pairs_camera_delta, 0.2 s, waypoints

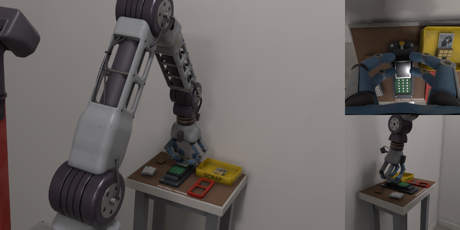R 45 146 1510, 2 85 52, 90 21 -38, 26, tips 18 -21 130, 18 21 130, -18 23 131, -18 -22 131. Camera 678, 8 -94 -34

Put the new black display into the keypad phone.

position x=+0 y=+3 z=+1 rotation rx=-0.3 ry=-0.3 rz=+0.2 grip=+1 thumb thumb_x=+0 thumb_y=+0 thumb_z=+0 index index_x=+0 index_y=+0 index_z=+0 middle middle_x=+0 middle_y=-8 middle_z=-3 ring ring_x=+0 ring_y=+7 ring_z=-3
